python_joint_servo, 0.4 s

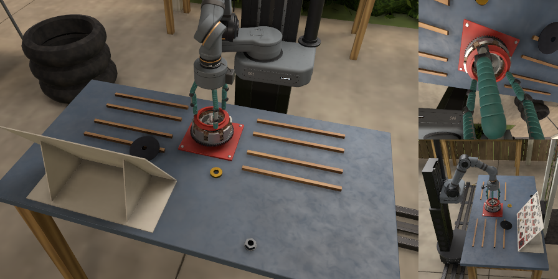R joints 74 -81 18 105 -18 66 -69, 439 -105 110, 0 0 -100, 85 -52 0, 97. Torso joints 725. Base. Camera 1309 147 893, -68 -21 -70, -27 96 -2
arm.servo_j([1.284, -1.421, 0.320, 1.835, -0.316, 1.158, -1.204])
arm.gripper.move(0.097)
torso.move(0.725)
base.move(0.000, 0.000, 0.000)

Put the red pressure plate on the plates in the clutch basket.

arm.servo_j([1.288, -1.424, 0.329, 1.845, -0.308, 1.135, -1.197])
arm.gripper.move(0.085)
